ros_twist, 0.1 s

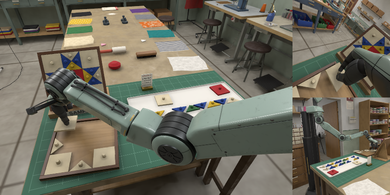R 820 201 73, 0 0 -100, 99 -16 0, 1, tips 19 42 149, 22 70 150, 8 54 76, -13 52 68. Base. Camera 245 339 583, 53 -57 -63, -73 -69 0

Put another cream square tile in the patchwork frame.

twist: {linear: {x: 0.000, y: -0.005, z: -0.056}, angular: {x: 0.00, y: 0.00, z: 0.00}}
gripper: {position: 0.000}
thumb: {thumb_x: 0.000, thumb_y: 0.000, thumb_z: 0.000}
index: {index_x: 0.000, index_y: 0.000, index_z: 0.000}
middle: {middle_x: 0.000, middle_y: 0.000, middle_z: 0.000}
ring: {ring_x: 0.000, ring_y: 0.000, ring_z: 0.000}
cmd_vel: {linear: {x: 0.000, y: 0.000}, angular: {z: 0.00}}
